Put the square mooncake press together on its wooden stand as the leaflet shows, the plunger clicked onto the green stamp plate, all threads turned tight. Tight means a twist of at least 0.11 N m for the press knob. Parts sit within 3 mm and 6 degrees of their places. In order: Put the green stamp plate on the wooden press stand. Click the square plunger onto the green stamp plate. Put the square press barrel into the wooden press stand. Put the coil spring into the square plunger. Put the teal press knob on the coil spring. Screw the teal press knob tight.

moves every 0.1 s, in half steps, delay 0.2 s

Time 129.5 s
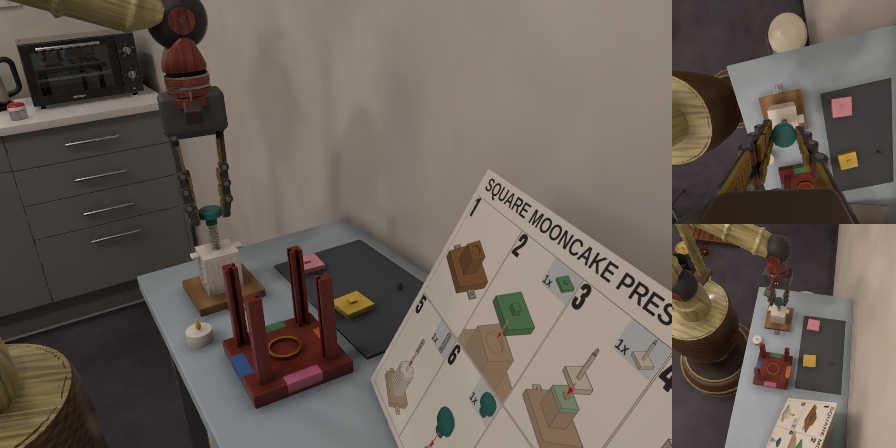C525 R444584461500600500598500522036e351486423

R498498497501610502500
R498498497501610502500
R498498497501612502500
R499498498500612500500
R499498498500610500500
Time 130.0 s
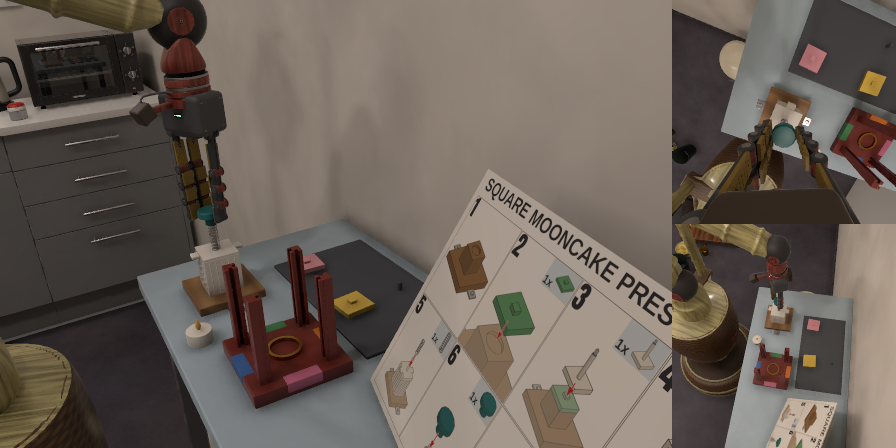C525 R444584461500600500571500429036e351486423

R499498498500610500500
R498498497501612502500
R498498497501612502500
R497498500502610499500
R497498500500610500500
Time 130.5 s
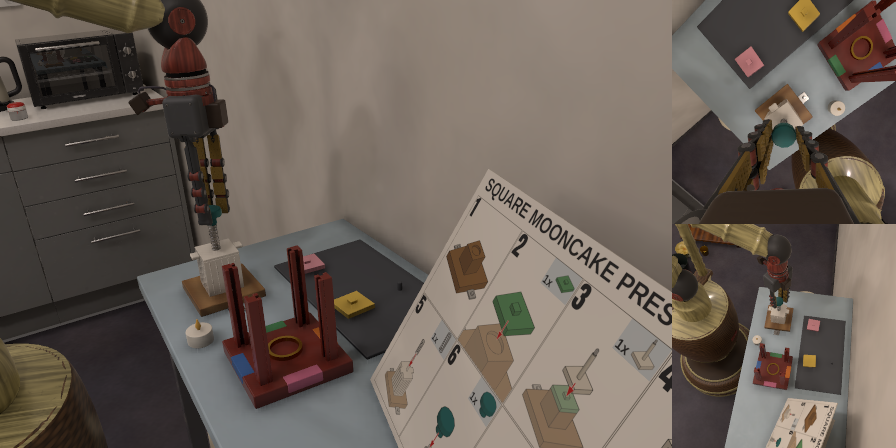C525 R444584461500600499475499403036e352486423

R499498498500610500500
R499498498503612500500
R499498498502612499500
R499498498500610500500
R499498498500600500500
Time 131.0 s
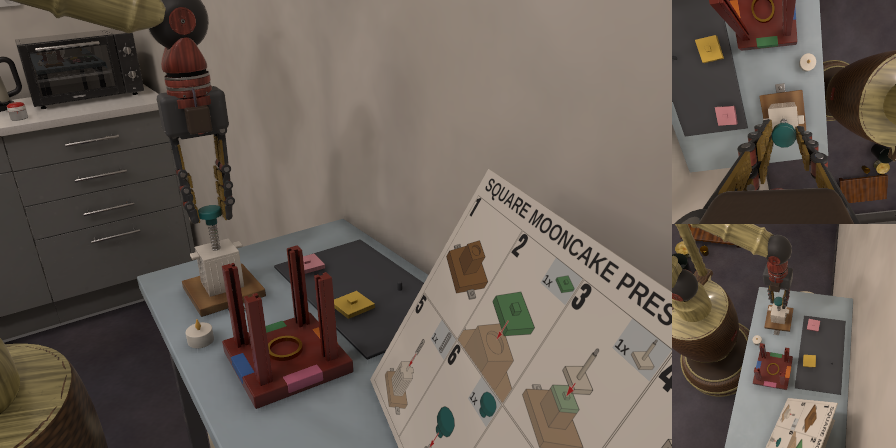C525 R444584461499600499404499472036e352486423

R499498498500582500500
R498498497502564499500
R499498498502552499500
R499498498500544500500
R499498498500538500500
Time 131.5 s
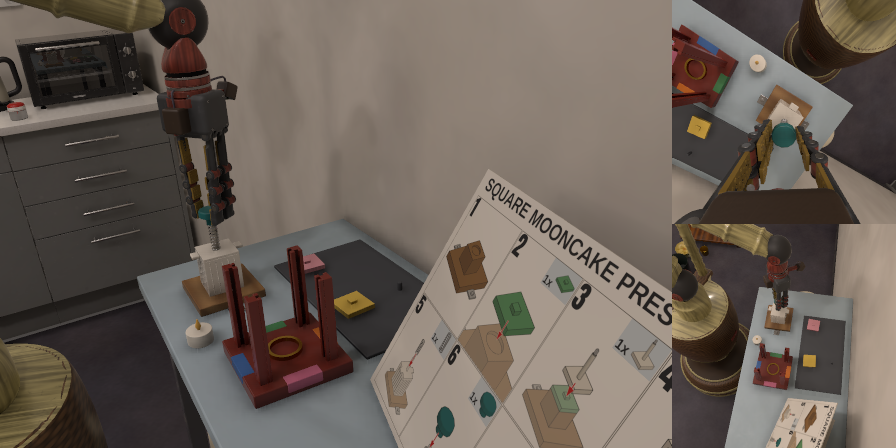C525 R444584461500600499415500552036e351486423

R499498498500532500500
R498498497500528500500
R498498497501522502500
hold
R496498498500508500500
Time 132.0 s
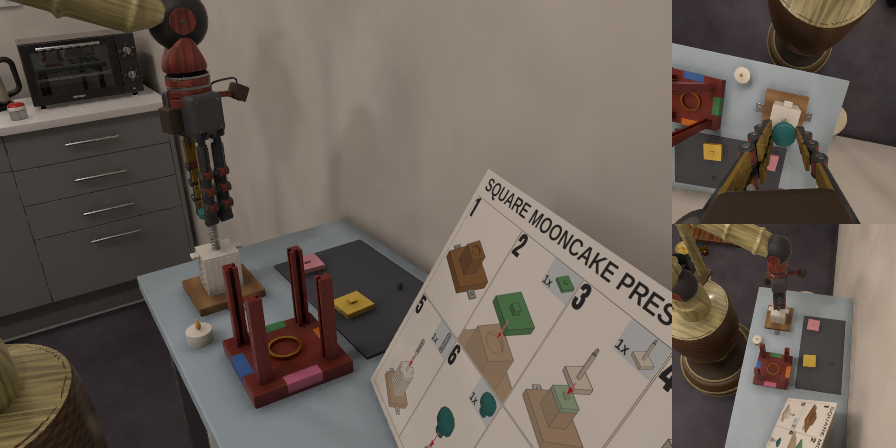C525 R444584461500600499435501576036e352486423

hold
hold
hold
R499498498501496502500
R499498498501490502500
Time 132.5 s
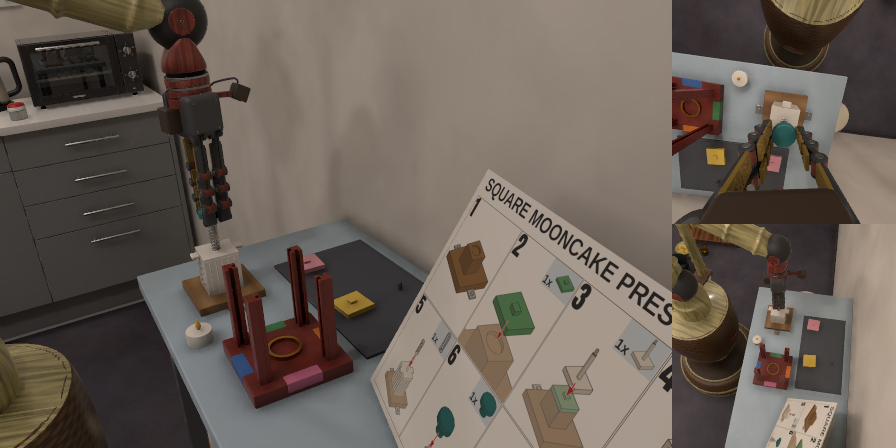C525 R444584461500600499439501579036e351486423

R498498497500486500500
R498498497500486500500
hold
R500498497500496500500
hold
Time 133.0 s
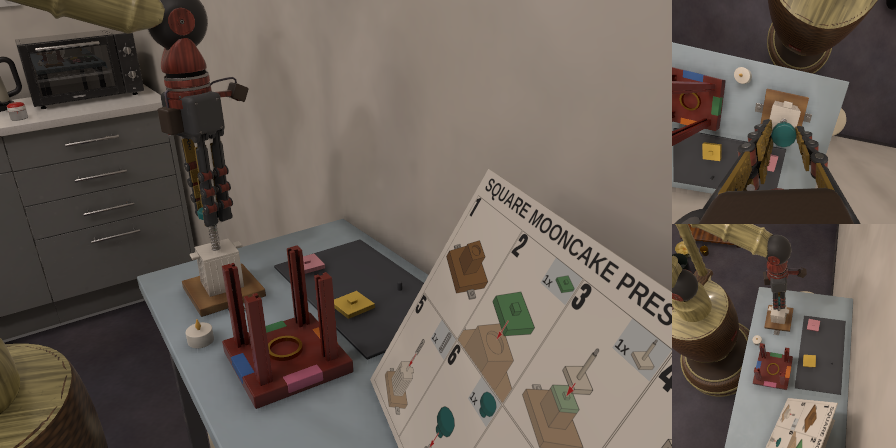C525 R444584461500600499432500574036e351486423

hold
R499498498500500500534
hold
hold
hold
hold
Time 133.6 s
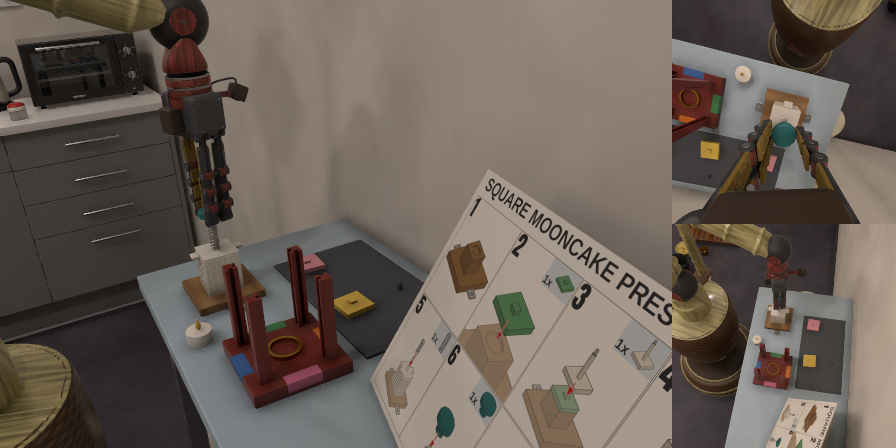C525 R444584461499600499431500572036e352486423

R498496497
hold
hold
hold
hold
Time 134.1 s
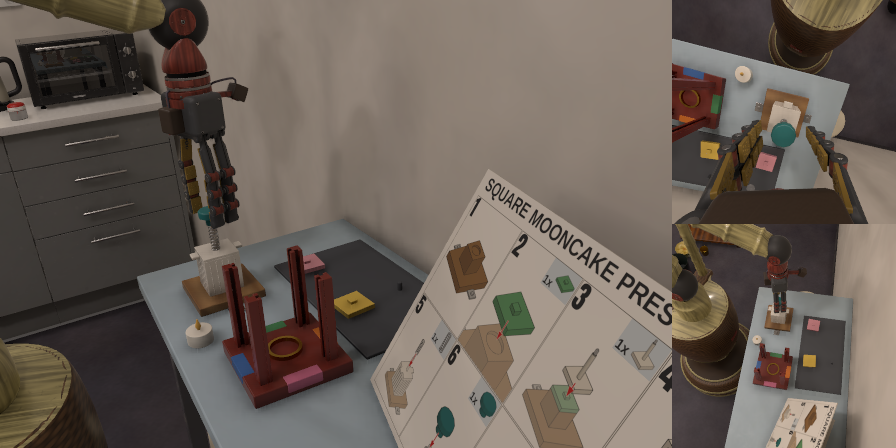C525 R444584461499600499431500572070e352486423

hold
R499490498
R499482498
R498472497502500499500
R494464495502498496500
R487460492502492493500
R477460490502486489500
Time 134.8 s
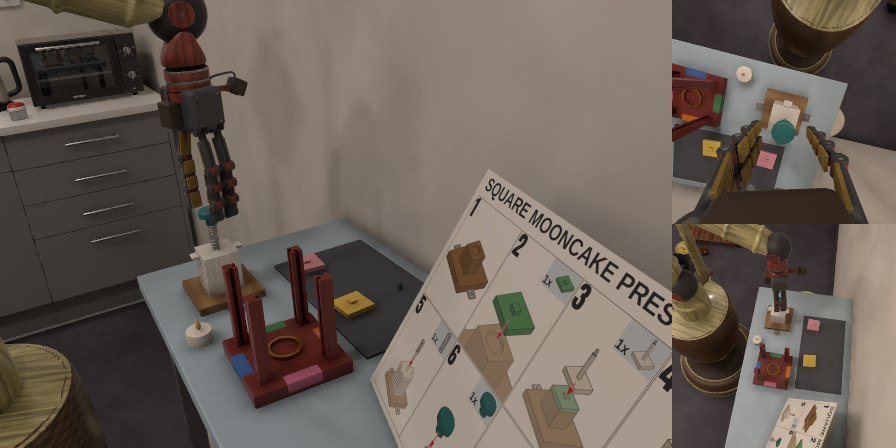C525 R444581461500600500431500572070e351485422

R470466487502482483500
R464472482503478480500
R460476480503476480500
R460476480504476479500
R461478482504476479500
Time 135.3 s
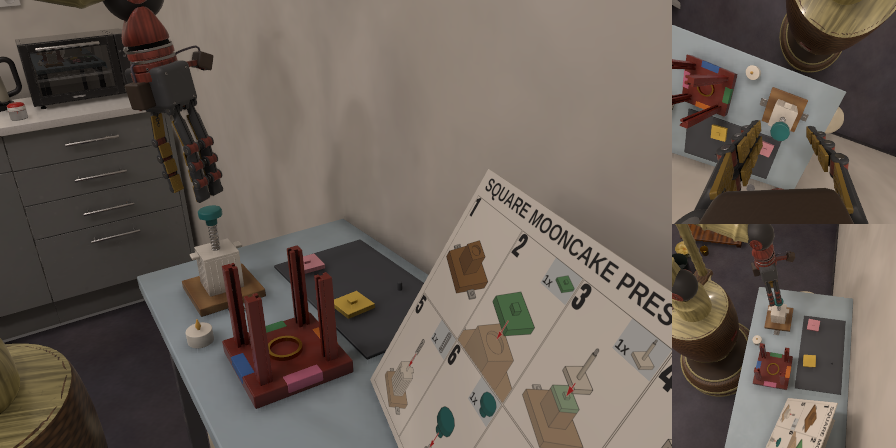C525 R438572459512599503422508562070e335486416

R461478482504476479500
R464480485504478482500
R469482486504482485500
R479486488502488489500
R486490491500492493500
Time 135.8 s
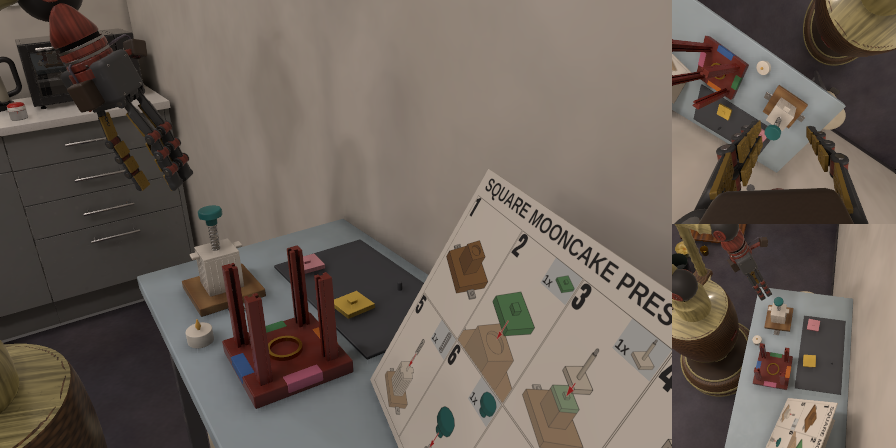C525 R427567455529595511413522544070e312493406

R494494495500496497500
R499496498
hold
hold
hold
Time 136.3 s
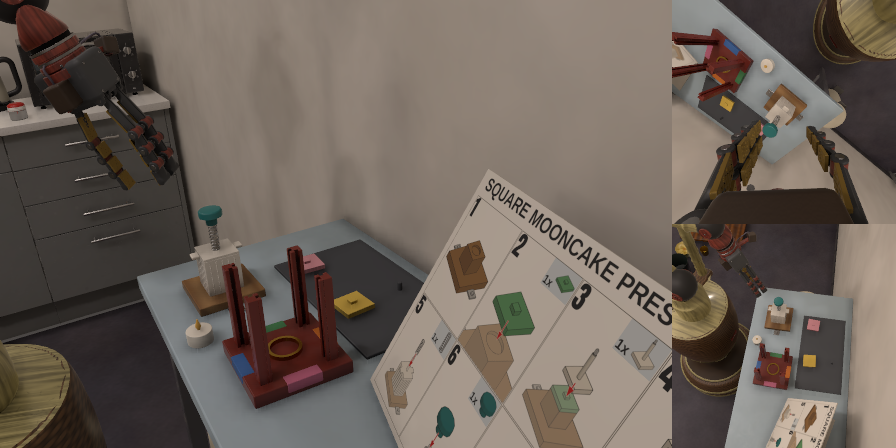C525 R424565453534593514412527539070e305496403

hold
hold
hold
hold
hold
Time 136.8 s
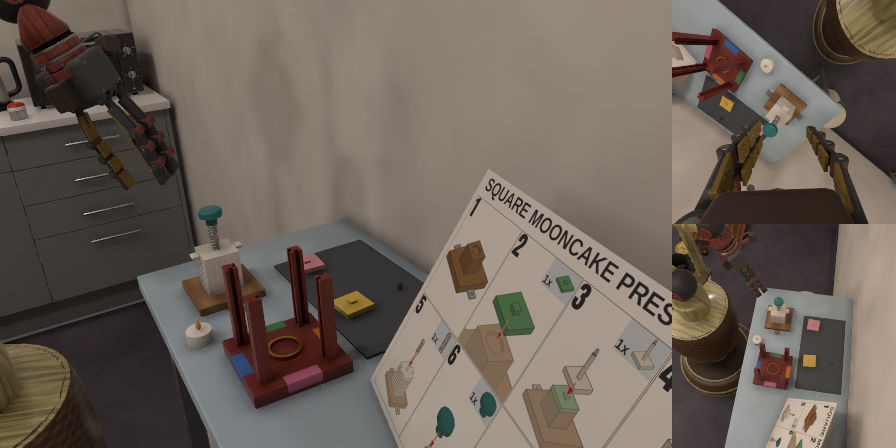C525 R424565453534593514412527539070e305496403

hold
hold
hold
hold
hold
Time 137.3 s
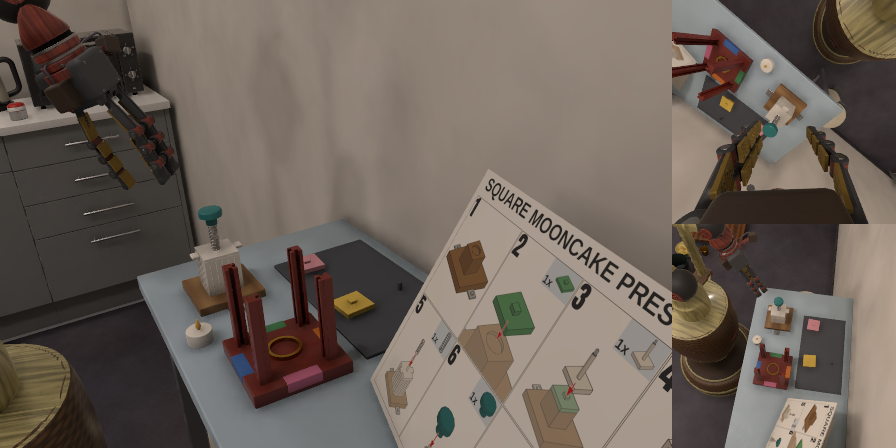C525 R424565453534593514412527539070e305496403

done
